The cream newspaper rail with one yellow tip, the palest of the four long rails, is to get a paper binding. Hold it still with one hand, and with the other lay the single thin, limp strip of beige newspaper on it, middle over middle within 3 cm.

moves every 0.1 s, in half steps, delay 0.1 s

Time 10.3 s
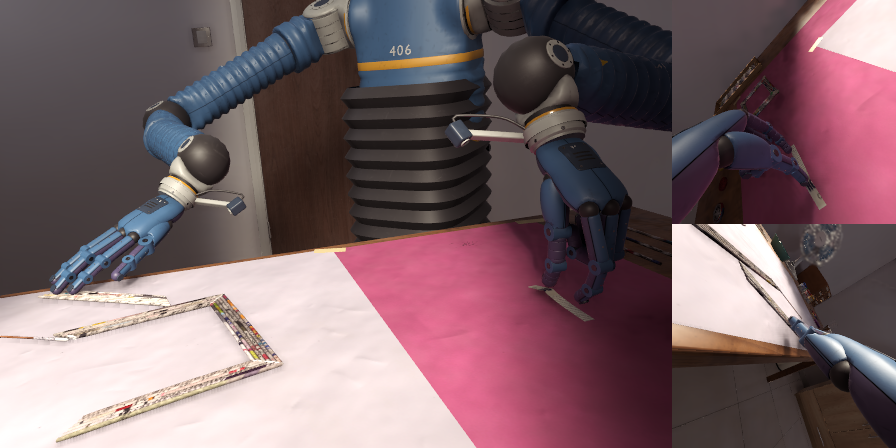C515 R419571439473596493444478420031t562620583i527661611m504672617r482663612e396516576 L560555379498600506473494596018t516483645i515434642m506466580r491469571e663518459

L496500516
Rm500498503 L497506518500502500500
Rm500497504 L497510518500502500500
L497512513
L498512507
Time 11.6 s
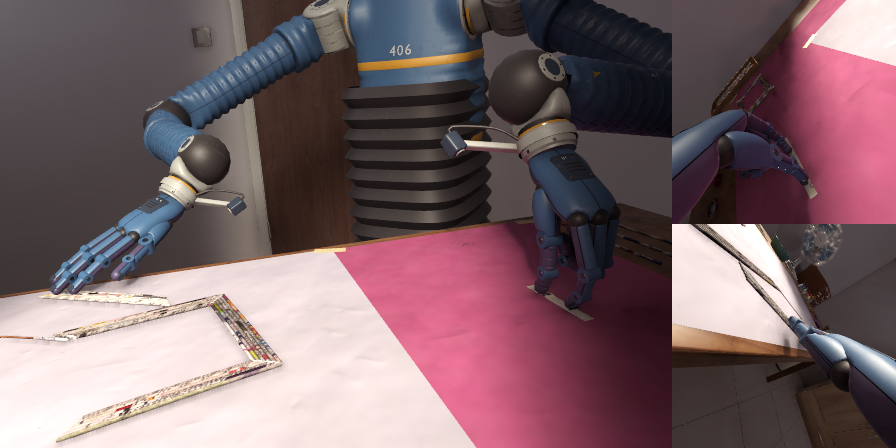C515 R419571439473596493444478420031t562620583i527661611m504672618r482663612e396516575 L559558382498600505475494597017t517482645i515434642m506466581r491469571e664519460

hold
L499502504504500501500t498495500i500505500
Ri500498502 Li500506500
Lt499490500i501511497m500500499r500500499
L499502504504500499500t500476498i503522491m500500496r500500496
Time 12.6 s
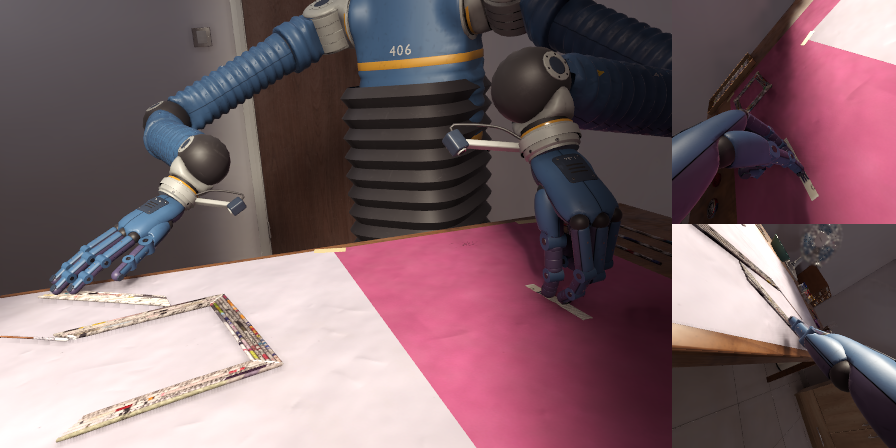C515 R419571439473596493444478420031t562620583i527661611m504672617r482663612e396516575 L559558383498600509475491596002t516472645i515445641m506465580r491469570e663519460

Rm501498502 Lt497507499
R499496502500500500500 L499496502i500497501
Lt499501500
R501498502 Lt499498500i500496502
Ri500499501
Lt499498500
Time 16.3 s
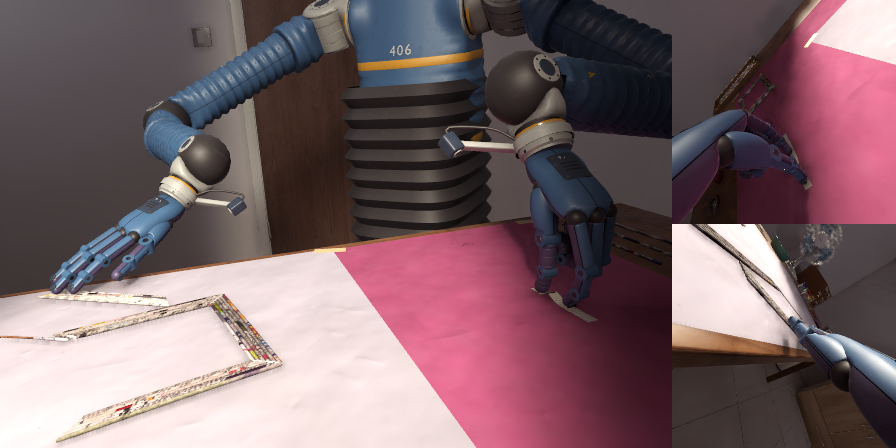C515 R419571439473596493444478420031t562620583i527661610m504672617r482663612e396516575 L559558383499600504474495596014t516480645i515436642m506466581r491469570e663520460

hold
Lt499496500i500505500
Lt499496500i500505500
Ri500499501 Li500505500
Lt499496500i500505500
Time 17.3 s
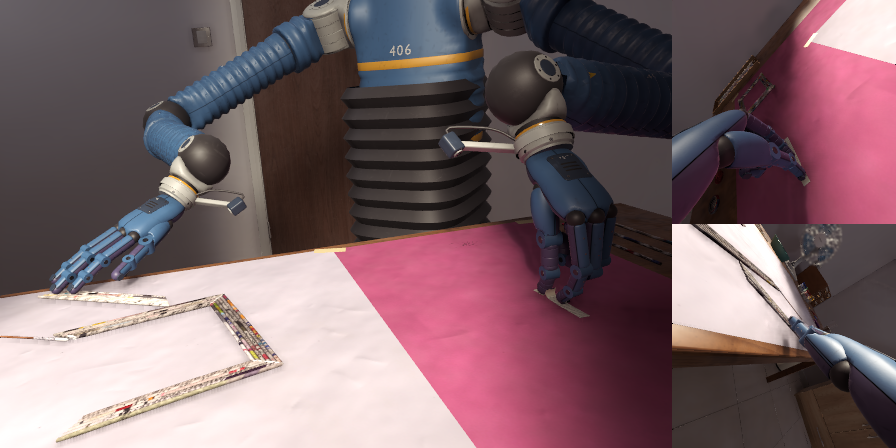C515 R419571439473596493444478420031t562620583i527661611m504672617r482663612e396516575 L559558384499600505474495596004t516475645i515446642m506466580r491469570e664520460

Lt499496500i500506500
Ri500500501 Li500505500
Lt499495500i500505500
Li500506500
Ri501499502 Li500505500
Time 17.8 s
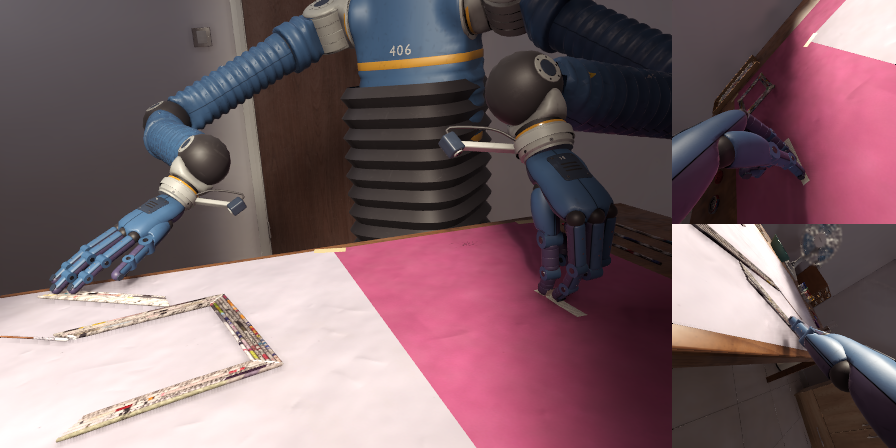C515 R419571439473596493444478420031t562620583i527661611m504672617r482663612e396516575 L559558384499600505474495596000t516474644i515453642m506465580r491469570e664520460

Ri500498502 Li500504500
Ri500496504
Ri501500500
Ri501501498
Ri501502497 L499504504
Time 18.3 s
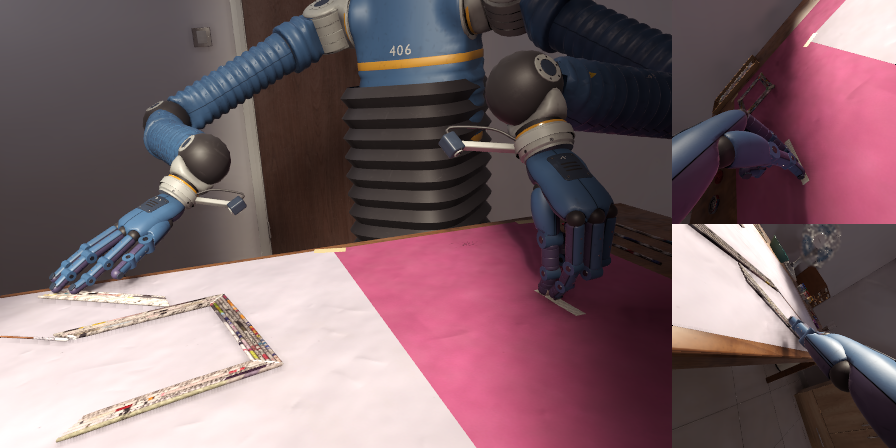C515 R419571439472596492444477421030t562620583i527659614m504672617r482663612e396516575 L559558384499600505474495596000t516474644i515457643m506465580r491469570e664520460

Ri500501497 L499502504t499500500
Lt500486499i503514493m500501498r500500498
Ri501501497 L499500504t501472497i506525485m500500496r500500496
Ri501501496 Lt502460494i507533478
L499498502m501500496r500499496
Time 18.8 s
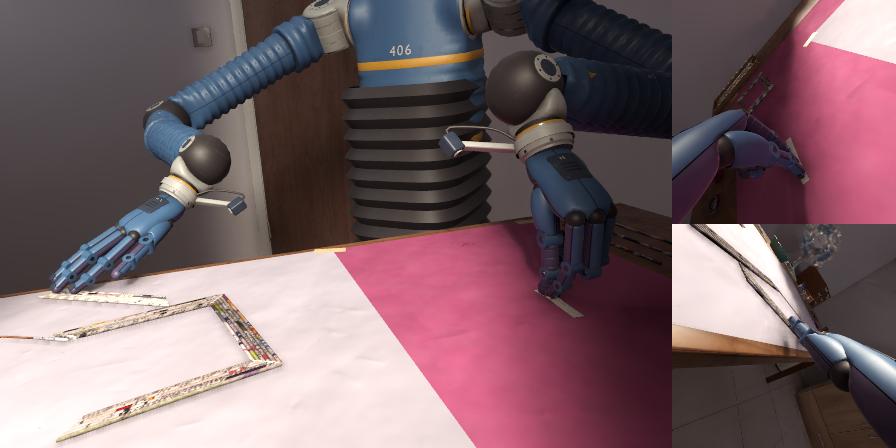C515 R419571439472596492444477421031t562620583i527660613m504672617r482663612e396516576 L559558384499600505474495596000t516473644i516459642m506465578r491469567e664520460

Ri500497500 L499496502t502460493m501500496r500499496
Ri500501498 L499490502
Ri500500501 L499480502r500499497
Ri500501500 L499468502m500500496r500499497
Ri500498503 L499456504r500499497
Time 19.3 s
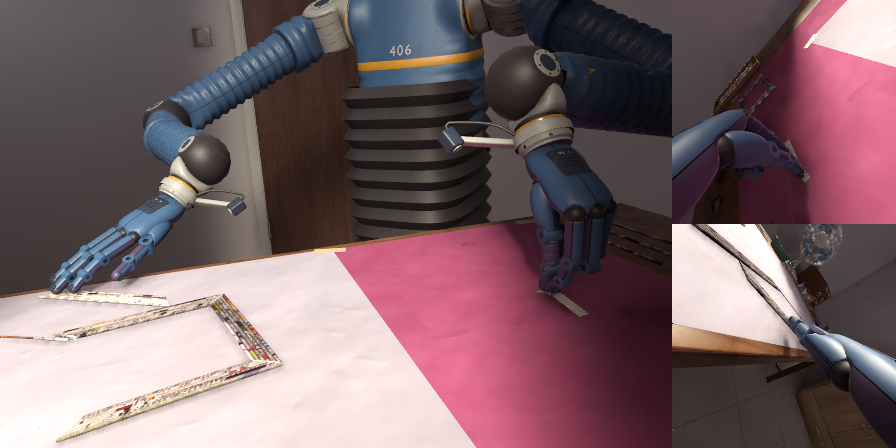C515 R419571439473596493444478420031t562620583i527661610m504672617r482663612e396516575 L559556384499600505474495596000t516472644i516460642m506465577r491467562e663519460

Ri500500501 L499456504r500499497
Ri500499502 L501462502m501500496r500499498
L501474502r500498498e498490492
Ri500500501
L501494502
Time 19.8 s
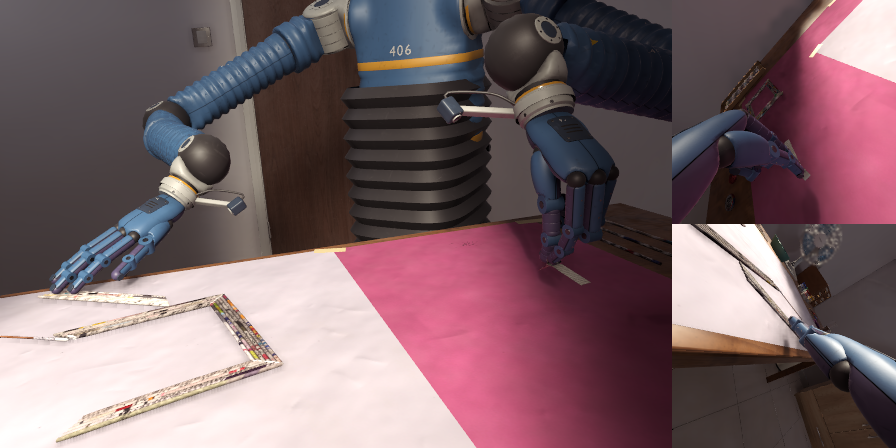C515 R419571439473596493444478420031t562620583i527661611m504672617r482663612e396516575 L559548384499600505474495596000t516472644i516460642m506464576r491465558e663516458

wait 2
Ri499499501
L497496503
L486494504498506501500
Ri500500499 L475490507498512501500
Ri500501498 L453488511500522500500
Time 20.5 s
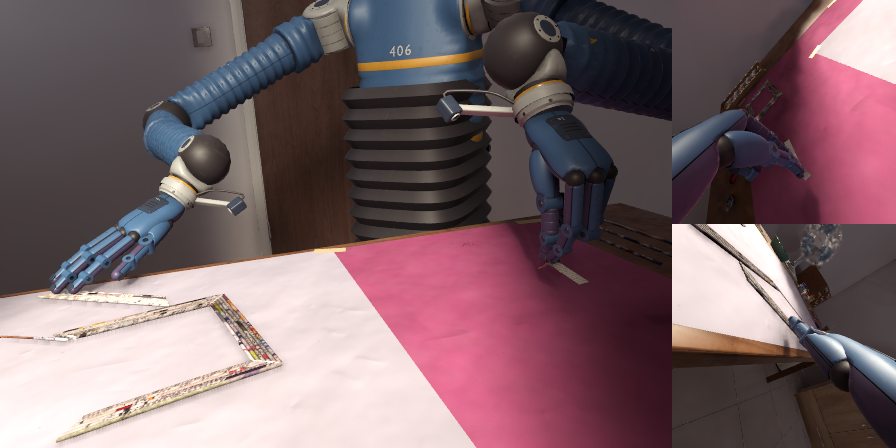C515 R419571439473596493444478420031t562620583i527661611m504672617r482663612e396516575 L558548384499600505475495597000t516472644i516460642m506464576r491464558e663516458

Ri500500499 L431488515500530500500
L418488518500536500500
Ri500499501 L416488519500538500500
L416488519498538501500
L415488517499538502500e450504485
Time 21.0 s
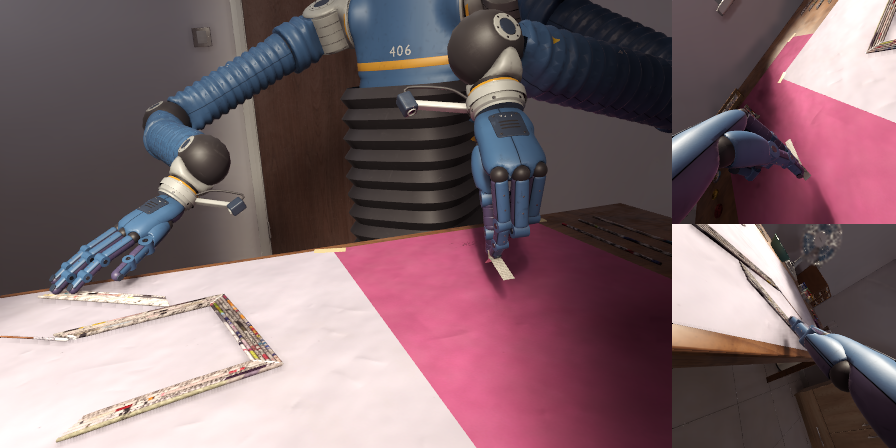C515 R419571439473596493444478420031t562620583i527661610m504672617r482663612e396516575 L541546387501600505502495600000t515472644i516460642m506464576r491464558e653518454

L414490519501538502500e448502483
Ri500499502 L414490519501538502500i507532478
Ri500500501 L414492519500538500500
L415490517498538501500
L415490517499538502500
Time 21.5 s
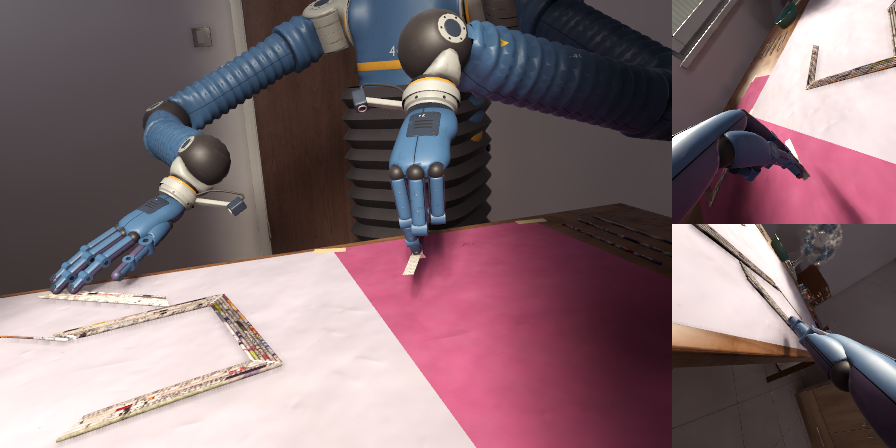C515 R419571439473596493444478420031t562620583i527661611m504672617r482663612e396516575 L519544391502600505535494593000t515472644i516460642m506464576r491464558e640519450

L416492519501538502500
Ri501500500 L414492519501538502500
L416492519498538501500e436496486
L416494519498538501500e435494489
Ri500500499 L414494519501538502500e431496490
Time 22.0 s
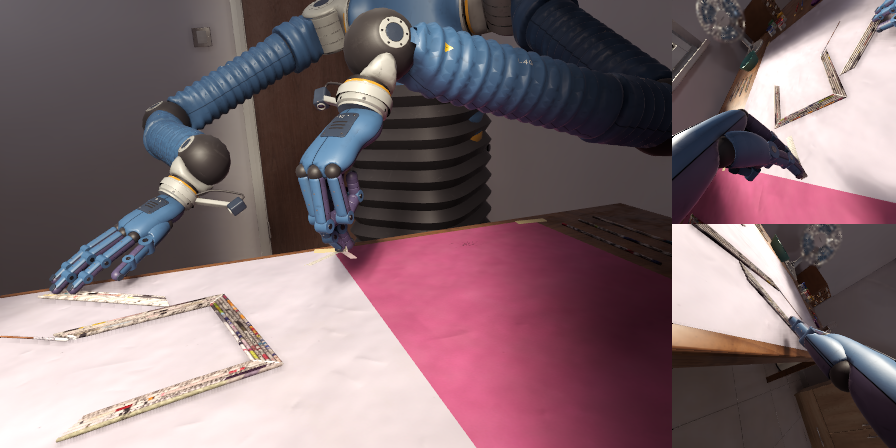C515 R419571439473596493444478420031t562620583i527661611m504672617r482663612e396516575 L497543395504600504565495576000t514472644i516460642m506464576r491464558e625519447

L414494519501538502500m501500496
Ri500499500 L416496519501538502500
L416496519501538502500
L415496517498538501500
Ri500499502 L416496519498538501500
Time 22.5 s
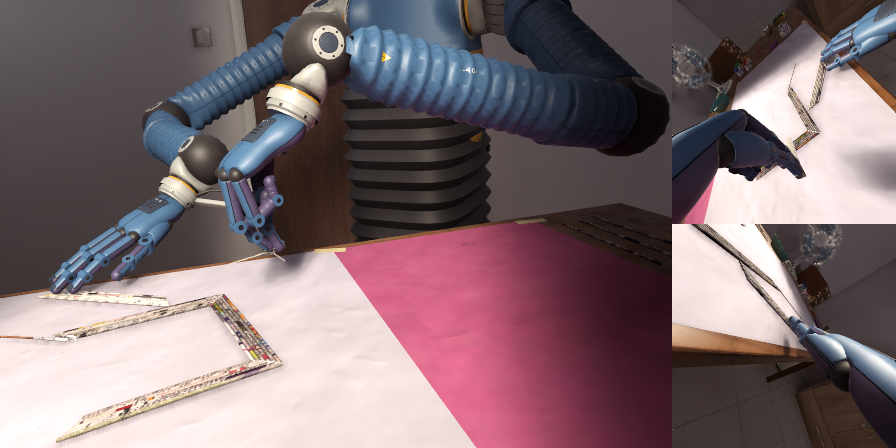C515 R419571439473596493444478420031t562620583i527661610m504672617r482663612e396516575 L475543399504600503587495550000t514471644i516460642m506464576r491464558e607518444

Ri500501500 L416496519501538502500
Ri500500501 L418498518501538502500
L416500519501538502500
L415498517498538501500
L416498519498538501500
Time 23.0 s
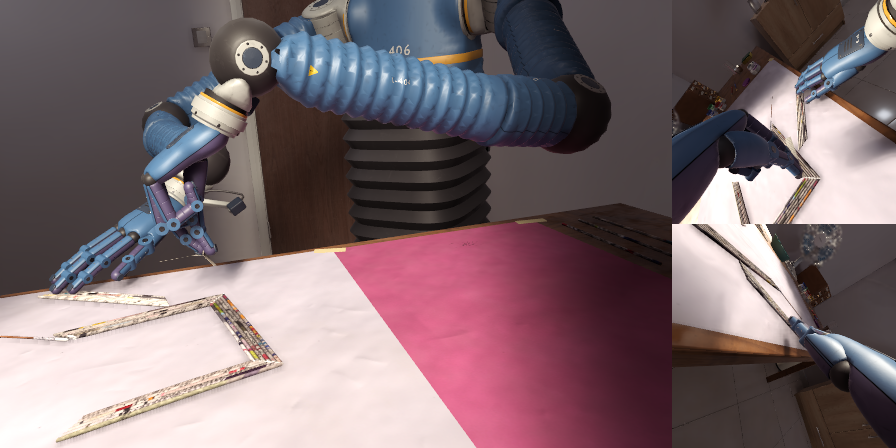C515 R419571439473596493444478420031t562620583i527661611m504672617r482663612e396516575 L452543403505600501598495517000t513471644i516460642m506464576r491464558e586515445

L418498518500538500500
L418502518501538502500
L420500518499536502500
L428500516498532501500e402462529
L445498513500526500500
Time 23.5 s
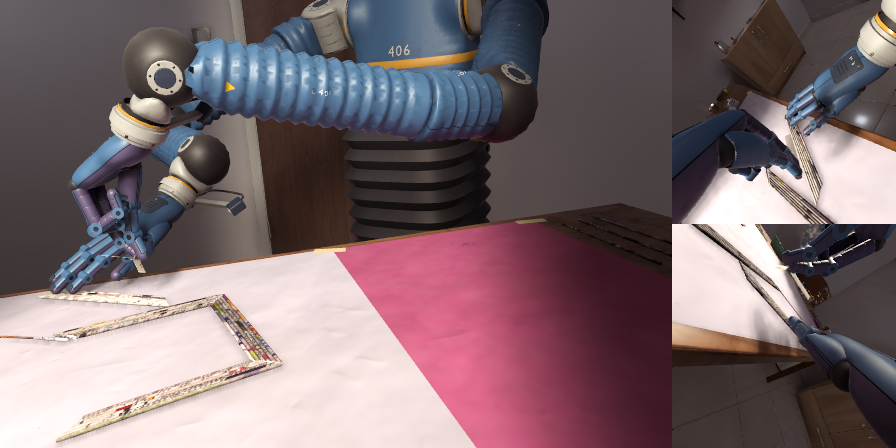C515 R419571439473596492444478420031t562620583i527661611m504672617r482663612e396516575 L430544407504600500599496483000t513472644i516460642m506464576r491464558e561509450

Ri500499501 L467500507500516500500
L486502504501508502500
hold
hold
hold
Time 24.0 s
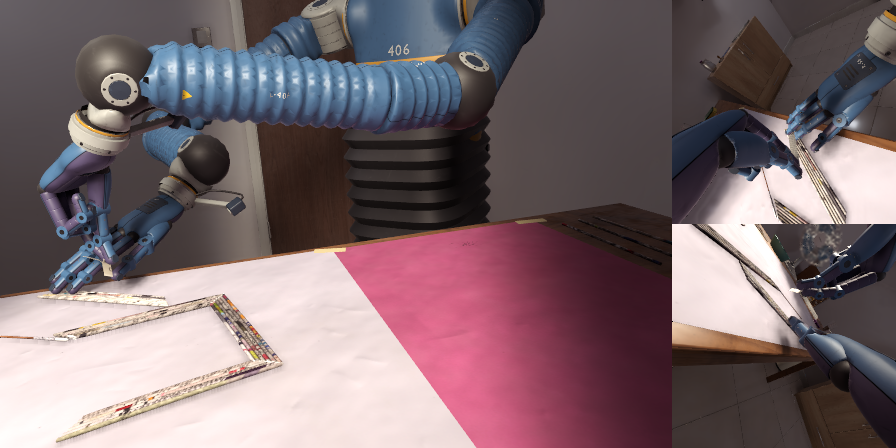C515 R419571439473596492444478420031t562620583i527661611m504673617r482663612e396516575 L422545408504600499595496470000t512472644i516460642m506464576r491464558e549504453

hold
hold
L506496500
Ri499499501
hold
Ri500498501
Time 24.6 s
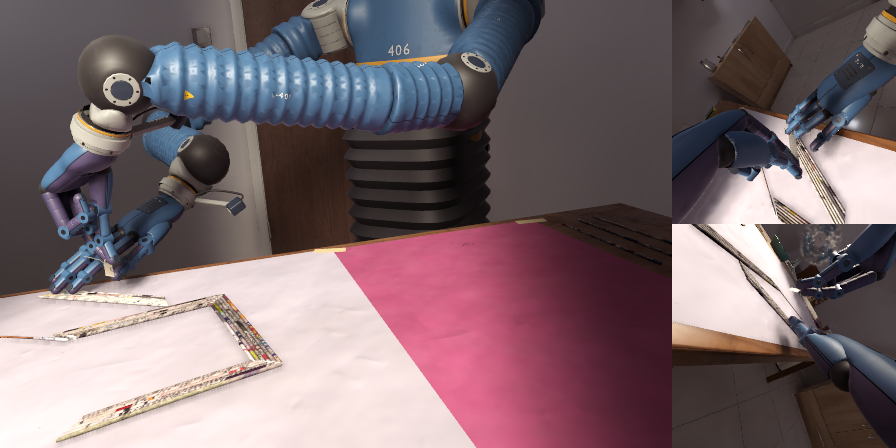C515 R419571439473596492444478420031t562620583i527661611m504673617r482663612e396516576 L422545408504600499595496470000t512472644i516460642m506464576r491464558e550504453

hold
hold
Ri500500501 L506510500
L507524502500502500500
L507536502
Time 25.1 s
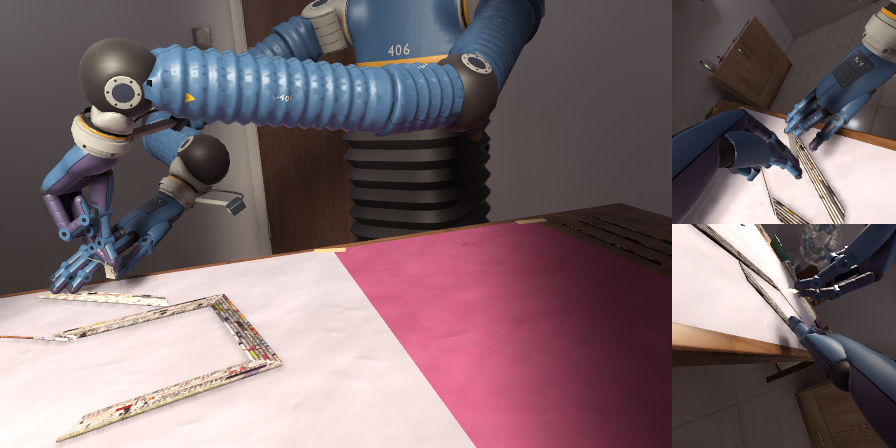C515 R419571439473596492444478420031t562620583i527661611m504672617r482663612e396516575 L422547408504600499595496470000t512472644i516460642m506464576r491464558e550505453

Ri500498502 L504536501
L504534501
L502528501
L502516501
hold
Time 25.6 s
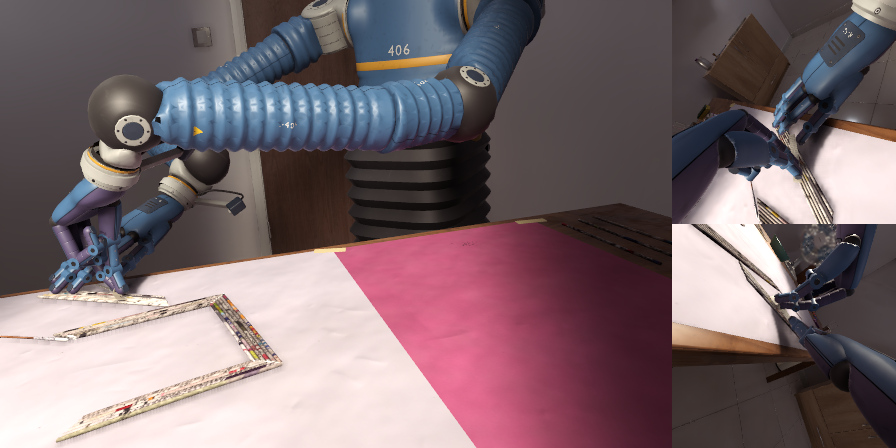C515 R419571439473596492444478420031t562620583i527660611m504672617r482663612e396516576 L423556408504600499595496469000t512472644i516460642m506464576r491464558e550509455

Ri501499502
hold
hold
Ri501499501 L502486501498496501500
Ri501500500 L502478501498490501500
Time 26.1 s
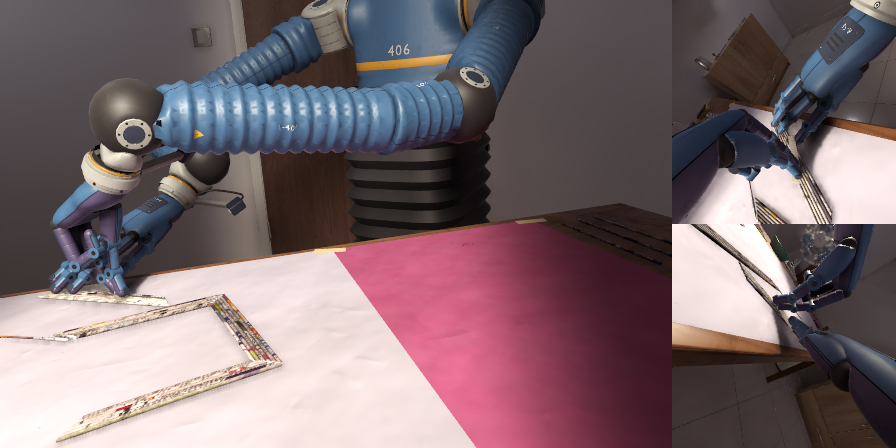C515 R419571439473596492444478421031t562620583i527661612m504672617r482663612e396516576 L423556408504600499595496470000t512472644i516460642m506464576r491464558e550509455

L503480503500482500500
L505488503500474500500
Ri500500499 L505494503500468500500
L505496503501466502500e517508493
Ri500499501 L505498503501468502500
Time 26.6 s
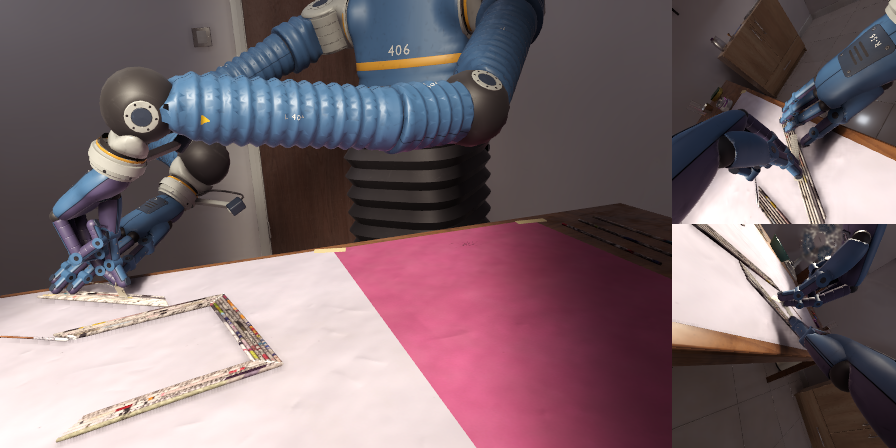C515 R419571439473596492444478421031t562620583i527661610m504672617r482663612e396516576 L423554409505600499599495490000t513472644i516460642m506464576r491464558e554511454

L507500502500472500500
L503508503500480500500
Ri500499501 L503514503500488500500
L502510501500494500500
hold
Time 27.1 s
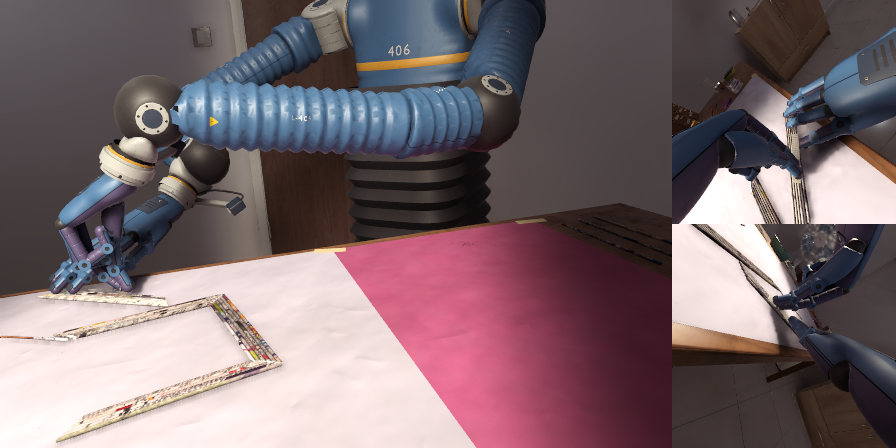C515 R419571439473596492444478420031t562620583i527661611m504672617r482663612e396516575 L424556410505600501599495509000t512472644i516460642m506464576r491464558e558513453

hold
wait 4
L502492499500498500500
Ri499499501 L501488498500494500500
L501490498500490500500
L501496498500488500500
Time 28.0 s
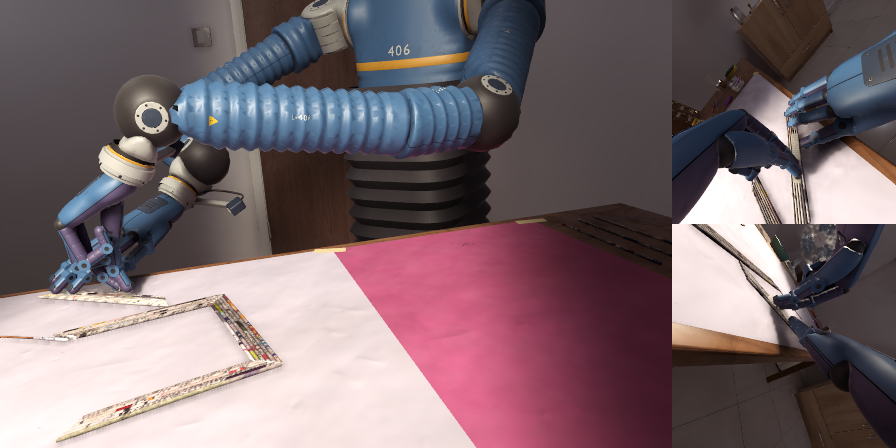C515 R419571439473596492444478420031t562620583i527661611m504672617r482663612e396516575 L423556409505600501599495511000t512472644i516460642m506464576r491464558e558513453

L501502498
Ri500499502 L502502499
L502502501
L502498501
Ri501500500
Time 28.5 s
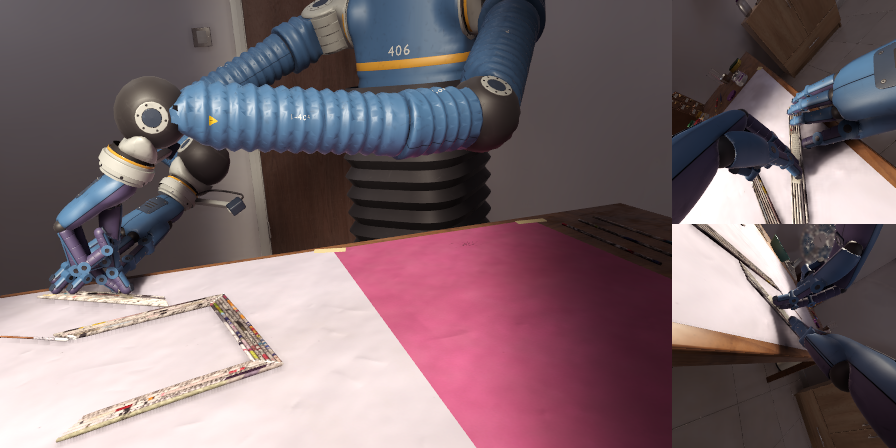C515 R419571439473596492444478420031t562620583i527661611m504672617r482663612e396516575 L423556409505600501599495516000t512472644i516460642m506464576r491464558e558513453

Ri500499501
Ri500499501
Ri501500500 Lt505465495i506528481m501500497r500500501
Lt503481499i502510492m501501500r500502505
Lt503500501i500487499m501500502r500503509
Lt502507501i499480501m501500503r500501508
Ri500500499 Lt501510500i499479501r500501507
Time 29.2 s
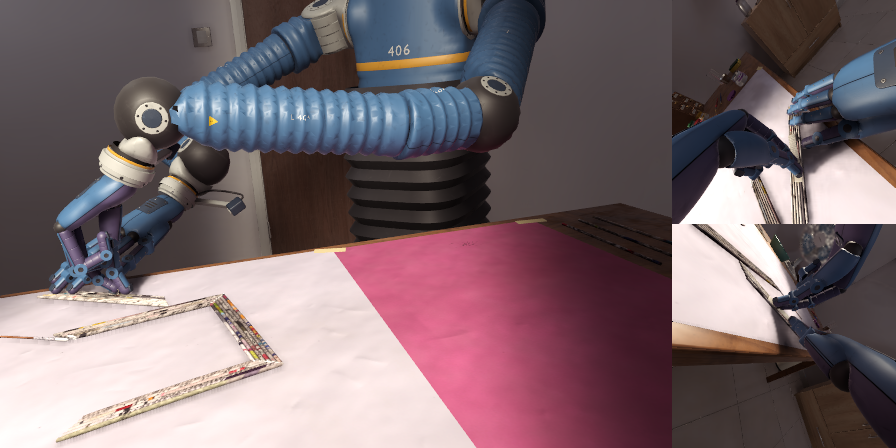C515 R419571439473596492444478420031t562620583i528662611m504672617r482663612e396516576 L423556409505600501599495516000t515470645i516453640m506465577r491467565e558513453

Lt499508499i499488501m500501502r500502505
Ri500499501 Li500497500m500500502r500502503
Lt498501500i500501500
L502490501i500502500
L502480501
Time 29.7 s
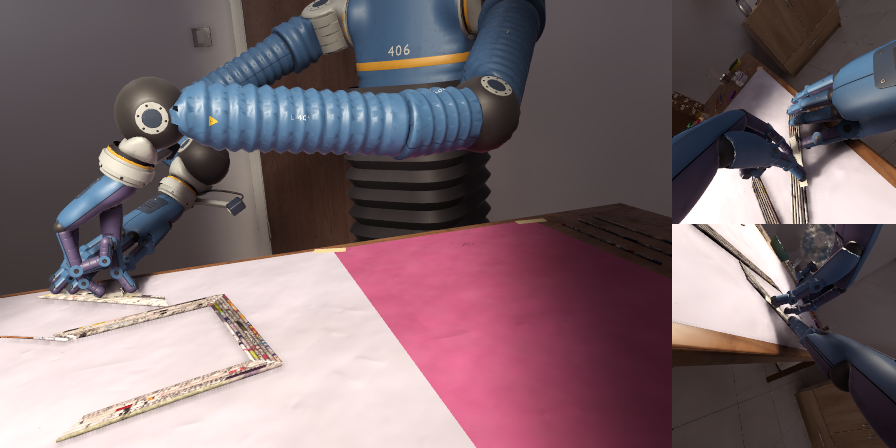C515 R419571439473596492444478420031t562620583i527661610m504672617r482663612e396516575 L423556409505600501599495516011t516477644i515438642m506466580r491469571e558513453

Ri499499501 L502462499
L504444499
Rm500499501 L512430499
L526426495t499501499m500500501
Rm500500501 L534422489e521472480
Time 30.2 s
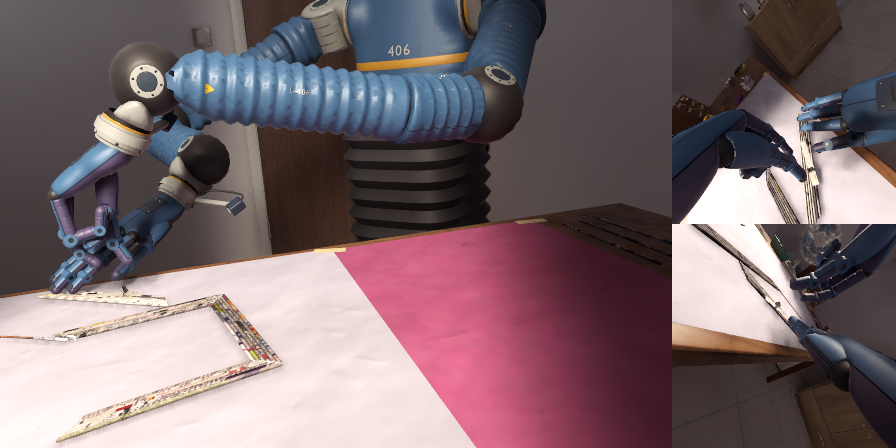C515 R419571439473596492444478420031t562620583i527661611m504672617r482663612e396516575 L424545408505600501599495516010t516478645i515438642m506466580r491469571e559510451

L540422487e525470479
Ri500499501 L537436490500500500500e522476483
Rm500498502 L529454492m500500502
Rm500501499 L515474496
Rm500499501 L508488498
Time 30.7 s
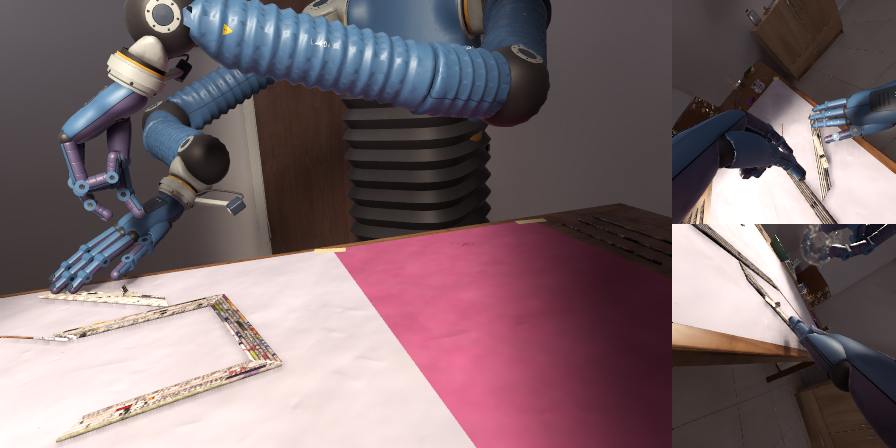C515 R419571439473596492444478420031t562620583i527661611m504672618r482663612e396516576 L432530406504600500599496517009t516476644i515438642m506466580r491469571e566504446

Rm500499501
Rm500501499
Rm500501498
R502494501m500499500 L502494501t499504499i500499500
R501482502i501500501m500501499e498488492 L502490501t499508498i500496500
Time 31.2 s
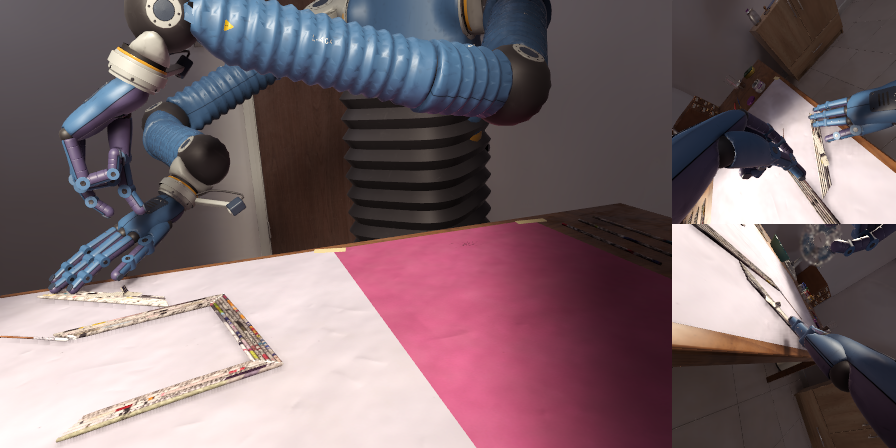C515 R419571439473596492444478420031t562620583i527661611m504673618r482663612e396516576 L433529405505600501599495517009t516476644i515438642m506466580r491469571e566503446

R501466502m500501499 L502486501t499511498i500493500
R502444501m500503496 L502482501t499514498i500490500
R508428508i500500499m500503496 L502480501t499516497i500489500
R522418527i500501498 L502478501t499517497i500489500m500499501
R533422545i500500499m500503496 L502480501
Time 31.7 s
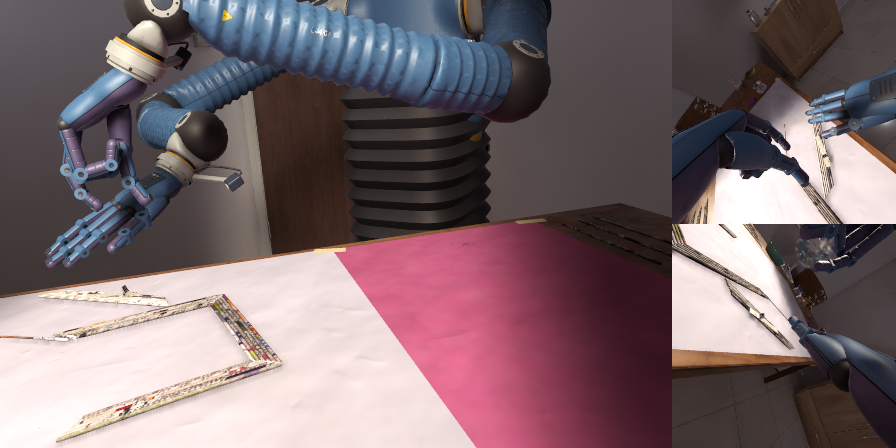C515 R420560440473596492444478420031t562620583i528661612m504673618r482663612e394510575 L433526405505600501599495517024t517485644i515426642m506466581r491469571e566502445

R532438543 L502480501
R523462531 L502482501
R512482515 L502488499t499506498m500500499
R505492505 L502494499
Lt499505499
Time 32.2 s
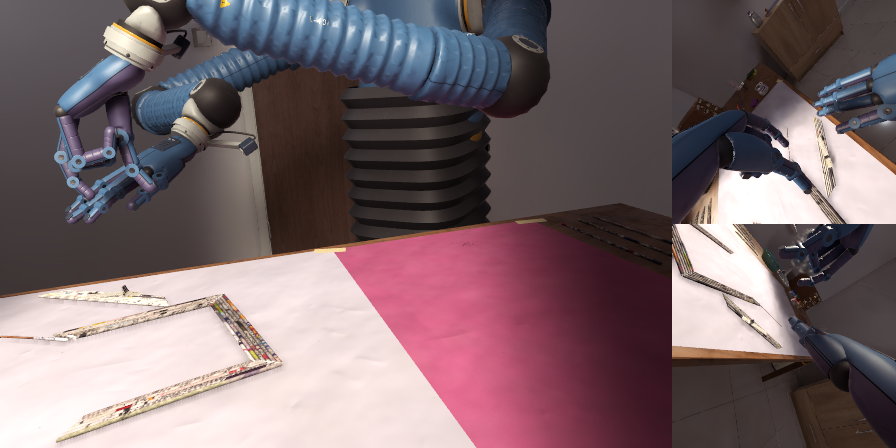C515 R425549448473596492444478420031t562620583i528661611m504673617r482663612e390506579 L433523405505600501599495517035t517493644i515420642m506465582r491469571e566500445

Lt498504499m501500499
hold
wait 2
R504496499
hold
R504494499 L502496501
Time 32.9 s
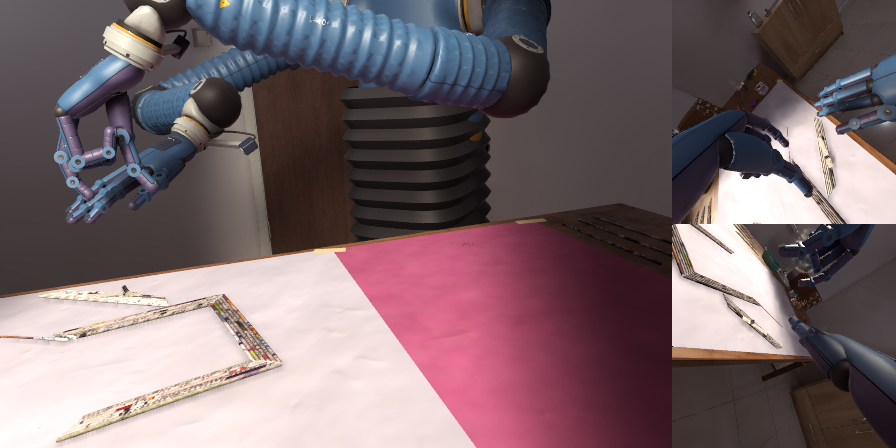C515 R425549448473596493444478420031t562620583i528661611m504673617r482663612e390506578 L433523405505600501599495517038t516496643i515420642m507465581r491469571e566500445

hold
hold
hold
hold
hold
